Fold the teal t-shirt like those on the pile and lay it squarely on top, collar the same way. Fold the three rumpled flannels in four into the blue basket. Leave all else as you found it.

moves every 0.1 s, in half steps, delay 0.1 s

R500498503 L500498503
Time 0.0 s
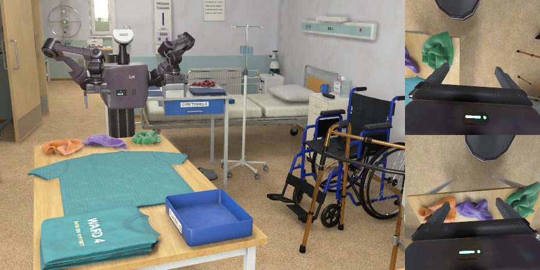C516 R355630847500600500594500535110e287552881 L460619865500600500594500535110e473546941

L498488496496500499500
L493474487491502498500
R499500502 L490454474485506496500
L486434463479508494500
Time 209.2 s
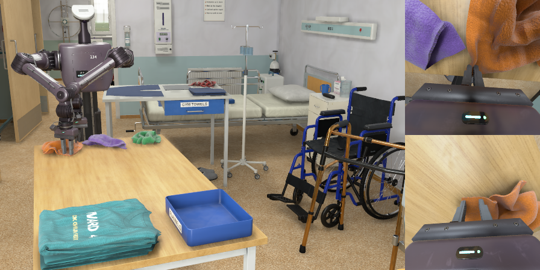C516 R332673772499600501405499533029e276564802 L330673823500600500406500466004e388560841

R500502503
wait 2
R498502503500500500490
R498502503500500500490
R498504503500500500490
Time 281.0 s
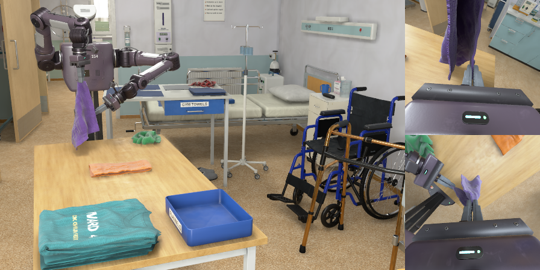C516 R353585780500600499470499405003e293511833 L360628801421549463450484585003e453570889

R496502499498538499500 L525492504504504482500e497470495
R494502498498538499500 L525492504504502482500e498466496
R496502499498536499500 L525492504502502484500
R496502499498536499500 L525490504502502484500
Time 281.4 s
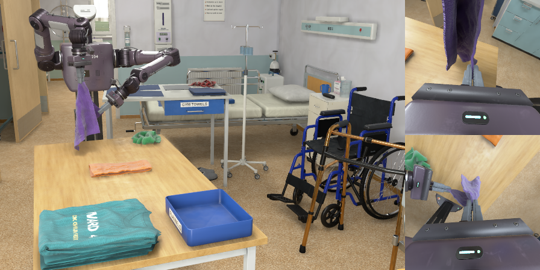C516 R353585779501600498444498417003e292513831 L366626801427559465450488586003e453564890

R496504502500536497500e499510494 L525488504504502482500
R496502499498538496500 L525486504504502482500
R496500499497538498500 L523488503502504484500
R496502499498536499500 L524488501502504484500
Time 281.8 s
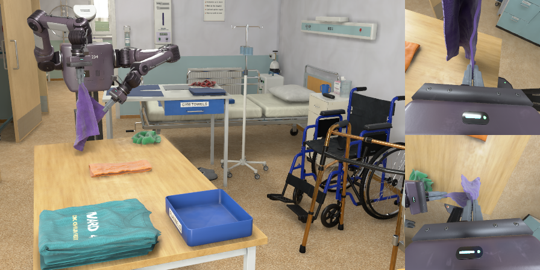C516 R352586778502600496423499436003e290514830 L373624802434568468450492586003e453559891

R496504499500536497500e504502498 L524486501502502484500
R496504499500536497500 L523484500502502484500
R494502501500536497500 L523484500504502482500
R494502501500536497500 L523482500504502482500
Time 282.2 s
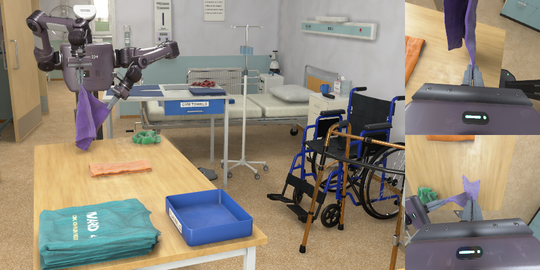C516 R352587778502600495409500459003e289514829 L378621802442576471451496587003e452554890

R496502499497536498500e502504494 L521482499502502484500
R496502499497538498500e503498502 L521482499502502484500
R496502499500538497500 L523482500502504484500
R496502499501536496500 L520480500502504484500
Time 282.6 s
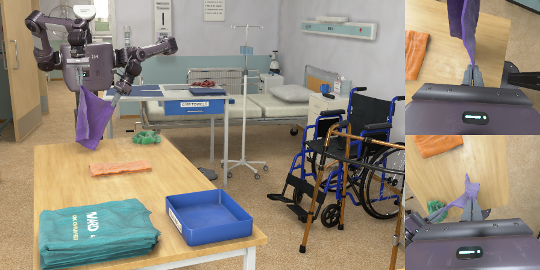C516 R352588777502600493401501487003e288515828 L384617801452584474453500588003e450548889

R496502499498536496500 L520480498504502482500
R496502499498536496500 L518480496504502482500
R496502499500536497500e504500501 L518478496502502484500
R496504499500538497500 L520476498502502484500
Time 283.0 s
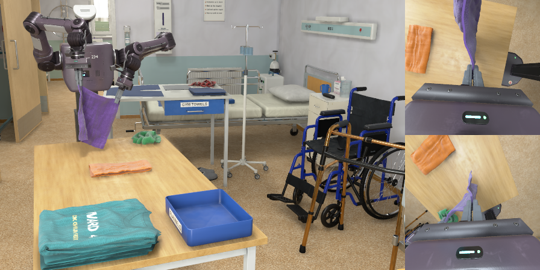C516 R351588776503600492401504515003e286516826 L389613800462590477455504589003e446542886

R497502500500538497500 L520476498502502484500
R497502500499536494500e501508493 L518476496502504484500
R496504499499536494500 L518476494504504482500
R496502499499536494500e502504497 L518476494504502482500
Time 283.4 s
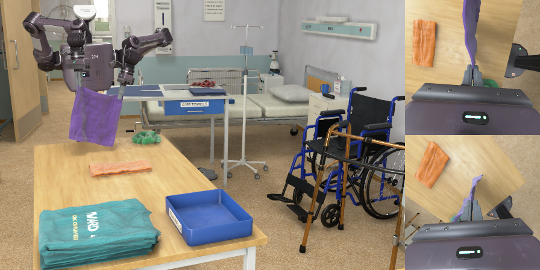C516 R351589776504600491409507542003e286517826 L394608799472594480457507590003e442536884

R496502499500536497500e506498502 L517474495502502484500e470468484
R497502500500536497500 L517472495502502484500e467468484
R497502500499536494500 L517472495502502484500e465472480
R496502499499536494500 L515474494502502484500
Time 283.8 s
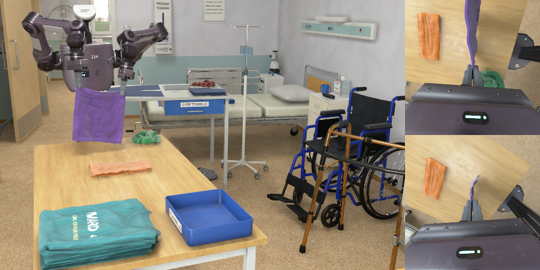C516 R351590775504599489425510565003e285517826 L398603798484597483460510591003e436529881

R496502499501536496500e504506495 L513472490502504484500
R496502499501538496500e506498502 L515472491504504482500
R497502500499538494500 L513470493504502482500
R497502500499534494500 L512470494502502484500
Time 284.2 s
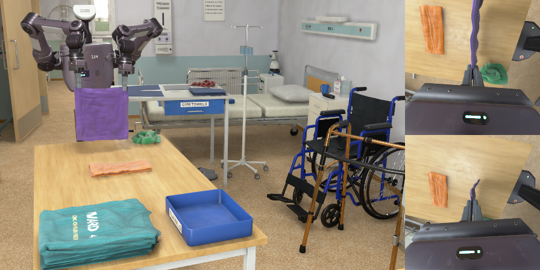C516 R351591774504599488446512583003e284517825 L401597795496599485463512592003e429524878

R497502500500528497500 L509474495501502488500
R497500500500522497500 L507480495500502490500e465482490
R499500502500514497500 L505488497501502493500e469484494
R498500503500508500500 L502494501e479490494
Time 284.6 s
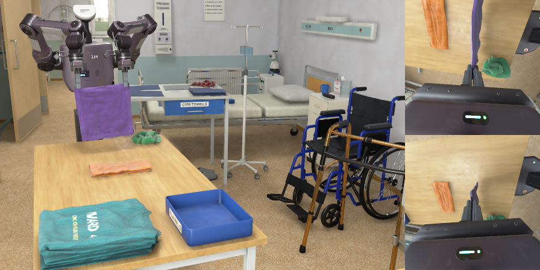C516 R350591774505599487464514592003e283518824 L403592793504599487466514593003e421519876

hold
hold
hold
hold
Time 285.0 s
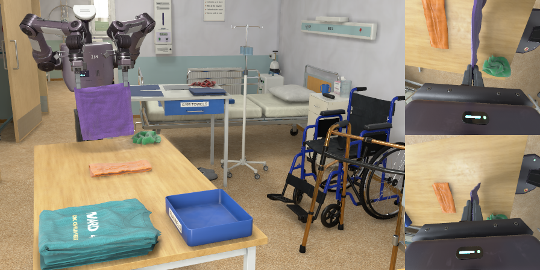C516 R350591774505599487466514593003e283519824 L403592793504599487466514593003e419517877

L499498502
hold
hold
hold
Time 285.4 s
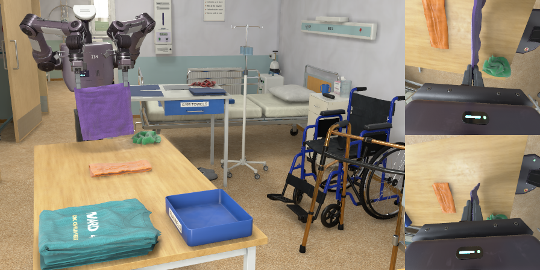C516 R350591774505599487466513593003e283519824 L403592793504599487466514593003e419517877

hold
hold
hold
R503498490494500498500 L507500491495500496500
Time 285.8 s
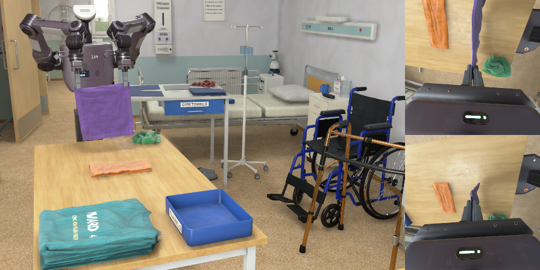C516 R350591774505599487466513593003e283519824 L403592793504599487466514593003e419517877

R510500475490500497500 L514504475491500495500
R518502458487500495500 L521508460487500495500
R525502446481500492500e519508495 L528512448481500492500
R526502441478500493500 L529514444479500491500
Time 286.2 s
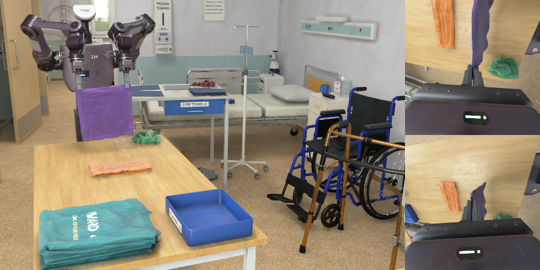C516 R354592767508598480466522592003e284520823 L407593786507598479466522592003e419519875

R523502442479500494500 L527514443481500492500
R520506442482500494500 L524514443481500492500e506534469
R520508442485502493500 L522514443482500494500
R520510442485502493500 L523516444487498495500
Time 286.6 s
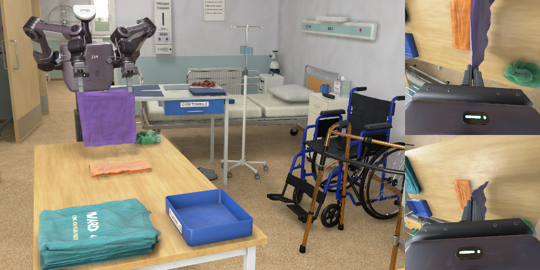C516 R359593753512593467468536588003e288522821 L412597773512593466468536588003e421523871

R520514442485500496500 L523518444487498495500
R518518445484500495500e524540479 L520520445485500493500e497540468
R515524451484500495500 L520526452485500493500e503544470
R507538475 L510540477490500497500
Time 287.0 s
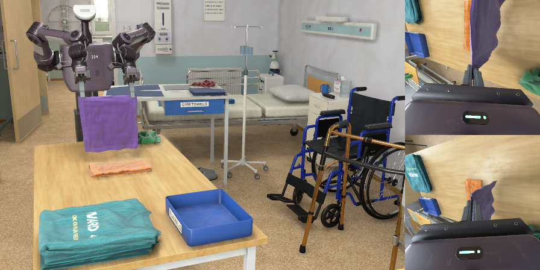C516 R364597741516589457469546584003e292528818 L417601760516589457469546583003e420530865

R498550503 L499550504497500500500
R489552527504500501500 L492552527504500501500
R482546539510500503500 L486546540510500503500
R479538550513500505500 L481536551513500505500
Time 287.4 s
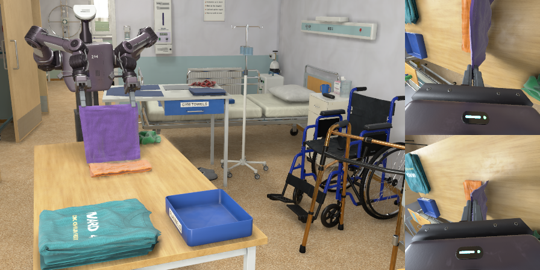C516 R363608742516589458469545584003e291533815 L417612761515589457469546584003e423535864

R477532556515500507500 L480530558516500505500
R477528558519500508500 L480528561519500505500
R476528560521500509500 L479528560521498506500
R476528560521500509500e501504498 L480528558522498507500
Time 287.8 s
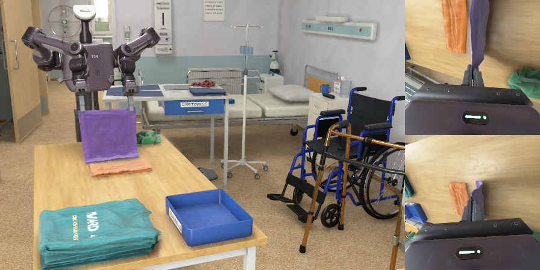C516 R359615754512594469467533589003e288534813 L412619773512594469468533589003e426536865

R476528560521500509500e503504500 L480530558522500507500
R477530558519502508500e502508497 L478530557521500509500
R477532558519500508500 L480530555519500508500
R477532556516500505500 L481532554515500507500
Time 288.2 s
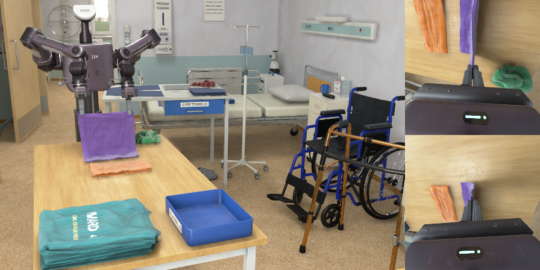C516 R354622766506598483466518592003e286534813 L408626785506599484466517592003e427537866

R479536552512500504500 L483534550512500504500
R480538548509500505500 L483536548509500502500
R480540548508500503500 L484538546509500502500
R481540546508500503500 L483538545508500503500
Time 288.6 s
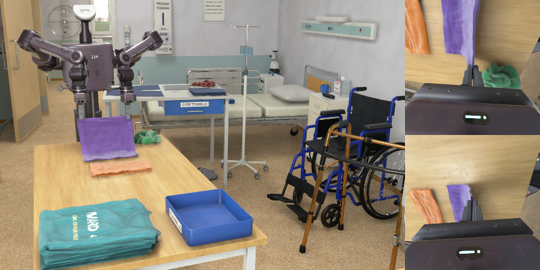C516 R350630777503600492466508593003e283537811 L404634796503600492465509593003e430540867

R481542546508500503500 L484540543508500503500
R481542546508500503500e498516493 L485540545506500502500
R484540543506500502500 L485538542506500502500
R486534537504500501500 L487532536506500502500
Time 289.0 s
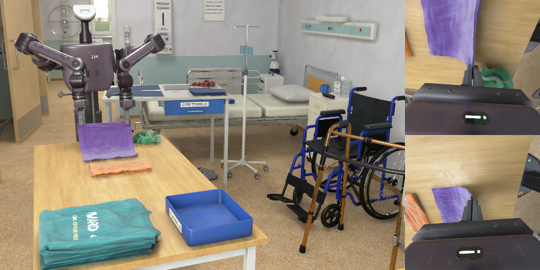C516 R347640787501600497465503594003e280541810 L401643805501600497465503594003e433543868

R488526529504500501500 L492524527504500501500
R492514517 L495514516
R495506509 L495506509
hold
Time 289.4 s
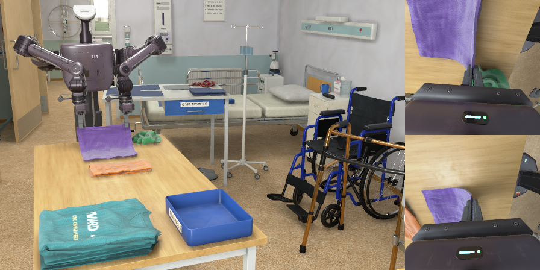C516 R345645792501600500465500594003e278543809 L399648809500600499465501594003e435546868

hold
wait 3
R497510500 L502510501
R499518494 L501520498
R507514478497500500500 L507516485498500499500
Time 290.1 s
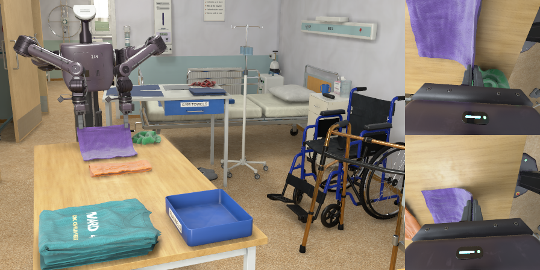C516 R345646792501600500465500594003e278544808 L399649810500600499465501594003e435547867

R514504460493500499500 L513504470494500498500
R517496452491500498500 L515496461492500497500
R517492452492500497500 L516492457492500497500
R515496451491500495500e524502501 L516496457491500495500
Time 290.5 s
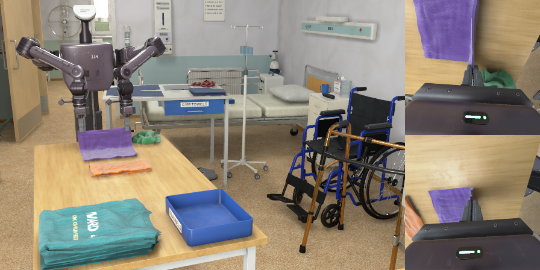C516 R348648784501600496465504594003e282546808 L401651803501600496465504594003e433548865

R517502450488500496500 L516500457488500496500
R518506451488500496500 L518506458488500496500e484504485
R518512451488500496500 L518510458488500496500e484510482
R517518452485500496500 L515512458487500495500e487514485
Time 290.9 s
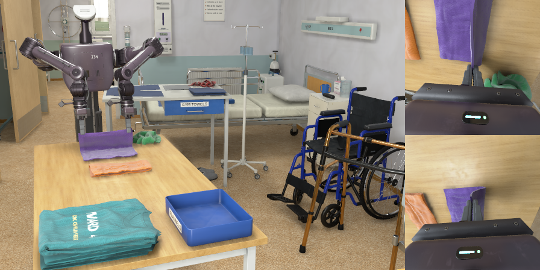C516 R352648773505599489466512593003e286547808 L405651793504599488466512593003e430549863

R516522454485500496500e518534494 L514516460487500495500
R515524455487500495500e512542491 L515518461487500495500
R513528457487500495500 L514522463485500493500
R512532461484500495500 L513528467485500493500
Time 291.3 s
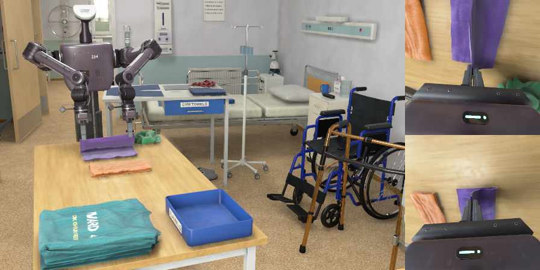C516 R356653762508598480466522591003e289553807 L409655784507598479466522592003e428551860

R513534464484500495500 L513530467485500496500e497536490
R512538469487502495500 L512534471485500496500e502548491
R508540473488502496500 L510536477488500496500e502556491
R506536482490500497500 L507532485492500497500e501546496
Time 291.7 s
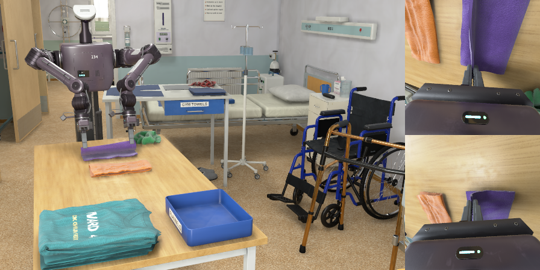C516 R359661754511595470467532589003e292559806 L411662776511595469468533589003e428558858

R502528491e508534499 L505524491494498498500e497534495
R498516496497500498500e504530498 L502514497
R497508500e498522499 L499506502498500499500
hold
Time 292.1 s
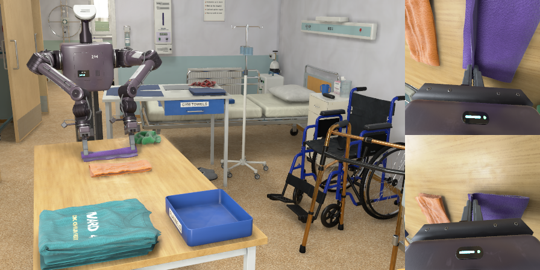C516 R360668751513593466468537587003e293565806 L413668773512593466467537587003e428565858

L500498503498500499500
hold
hold
R497498500499500502537 L500498503500500500537
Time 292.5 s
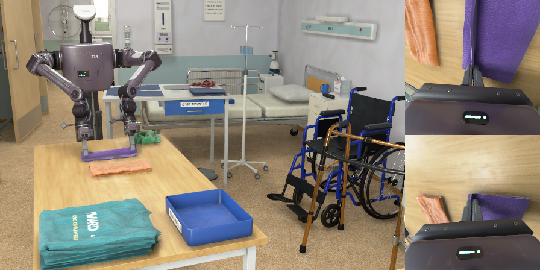C516 R360668751513593466468537587003e293566806 L413668773513593465468537587003e428565858

hold
hold
hold
L499498502
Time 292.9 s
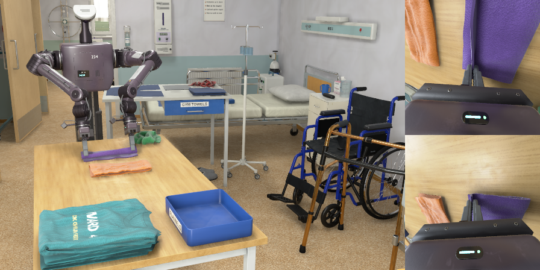C516 R360668750513593465468537587008e293566806 L413668773513593465468537587003e429565858

hold
hold
hold
hold
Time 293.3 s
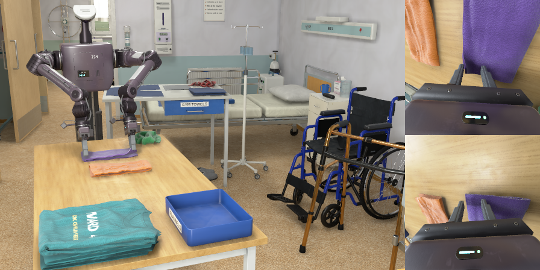C516 R360668750513593465468537587040e293566806 L413668773513593465468537587040e428565858

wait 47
R499496502 L499496502
R501486498 L501484498
R501470496503500500500 L501468496504500501500
R498448503509500502500 L499450502509500502500
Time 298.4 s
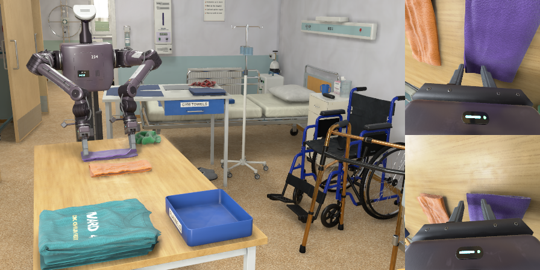C516 R360666750513593465468537587040e293566806 L413666772513593465468537587040e428565858

R493432512513500505500 L495434509512500504500
R493426522513498505500 L495426516513498505500
R492432527513496505500 L496430522513496505500
R493444525514488508500 L501442524512488507500
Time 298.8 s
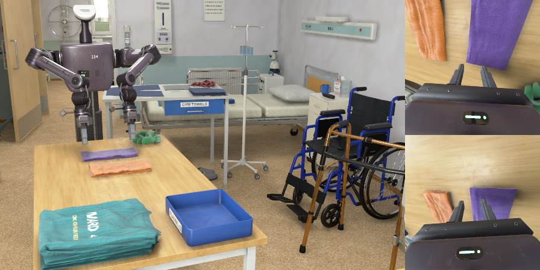C516 R359652752510596474466528590040e292558806 L412652774510596474466528590040e428558858

R496458525514478508500 L509454527514478508500
R499462527514474508500 L520458533515472510500
R499462530514472511500 L528456542515472510500
R503462535514472511500 L533456549515472510500
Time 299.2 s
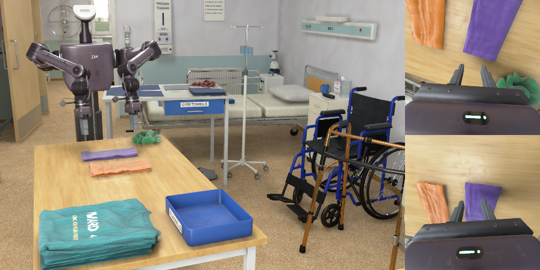C516 R359642758507599486450516585040e293552808 L415641780507599486450516585040e428553860

R506464538514472508500e536476516 L538458552514472508500e510478516
R503468538514472508500 L538464552514472508500e508474516
R503474535514472508500 L535468550514472508500e505474517
R503482528508470506500 L528476539509470505500e503480512
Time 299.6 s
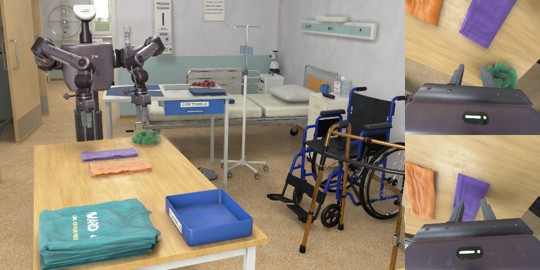C516 R360635765502600497432503573040e299546811 L424633791501600497432503573040e432547865

R501488521503468502500 L523482529504468501500e507490513
R500492520500468500500 L519486525500468500500e513496515
R501492518500468500500 L517488524500468500500e512494517
R502490520500468500500 L519488525500468500500e507490513
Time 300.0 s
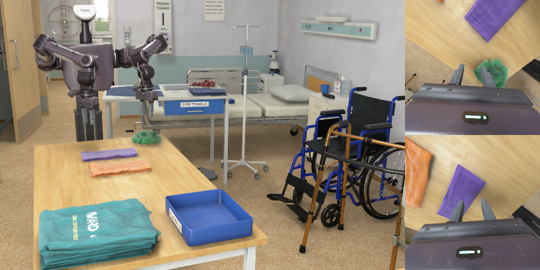C516 R361633770500600500416500555040e301543813 L429629797500600500416500554040e436543870

R504490521500468500500 L519486525500468500500e507492513
R504492521500468500500 L519488528501468498500
R505492519500468500500 L520488526501468498500
R505492519500468500500 L519490525500468500500
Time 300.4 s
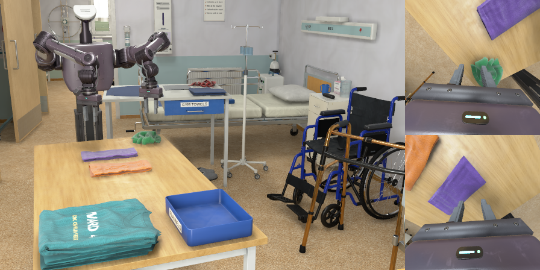C516 R363631774500600500405500532040e301539814 L434627803500600500405500532040e439541875

R504494521501468498500 L520490526500468500500e510496516
R504494521501468498500 L520490526500468500500e506488518
R504494521500468500500 L519490528500468500500e508494516
R506496522498468499500 L521492529500468500500e510502516
